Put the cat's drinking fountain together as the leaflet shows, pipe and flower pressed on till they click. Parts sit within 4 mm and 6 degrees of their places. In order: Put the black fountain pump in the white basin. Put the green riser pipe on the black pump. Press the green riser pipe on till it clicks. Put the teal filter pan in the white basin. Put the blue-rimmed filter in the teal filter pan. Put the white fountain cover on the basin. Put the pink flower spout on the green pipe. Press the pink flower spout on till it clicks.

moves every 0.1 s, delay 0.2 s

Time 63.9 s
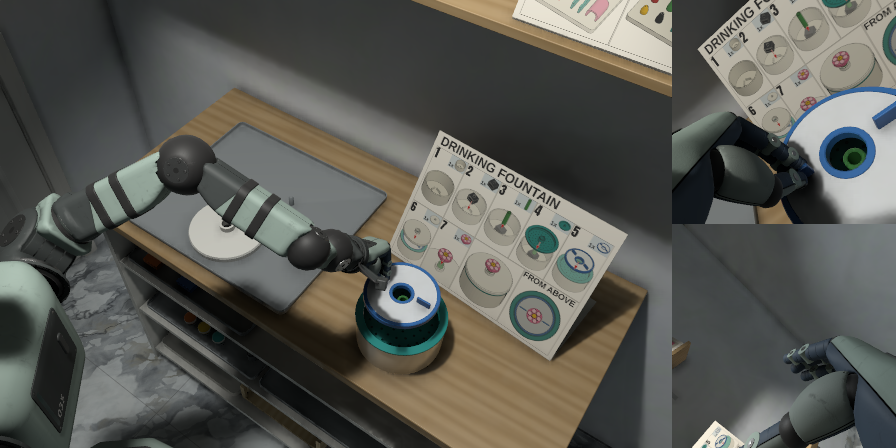C549 R483712287547484587588497452080t513490603i518589604m503590605r489590602e371738243 L521753431519598495451505413000t513466604i521457606m506455604r492463547e442675428

L498519501
L499518501
L499516500
L499509500
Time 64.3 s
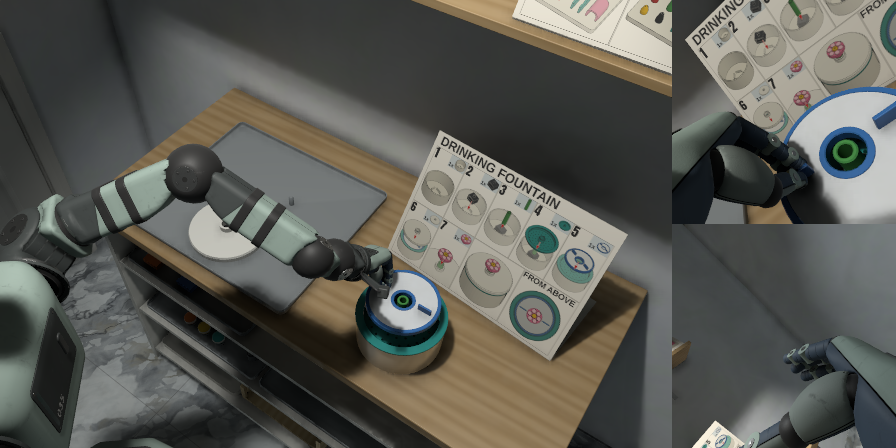C549 R482712287547484587588497452080t513490603i518589604m503590605r489590602e371738243 L521760432519598495451505413000t513466604i521457606m506455604r492463547e444680428

L498503501
hold
hold
L499503501
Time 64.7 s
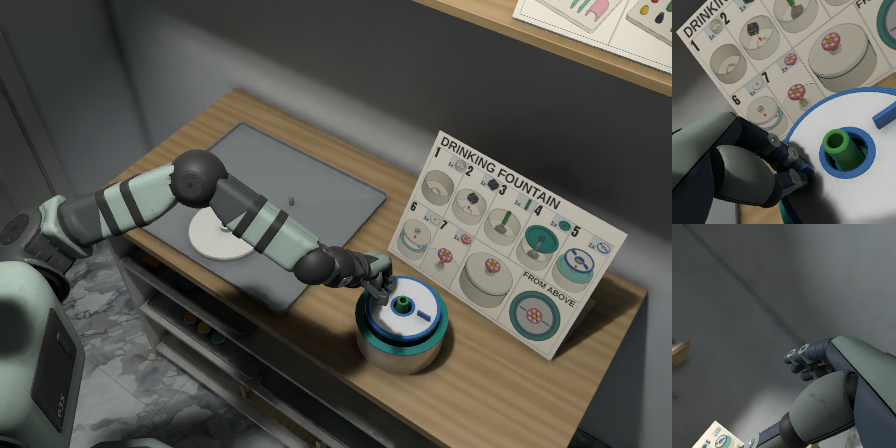C549 R483712287547484587588497452080t513490603i518589604m503590605r489590602e371738243 L521764432519598495451505413000t513466604i521457606m506455604r492463547e445682428

L499508501
L499510501
L499510501
L499510500t508466479
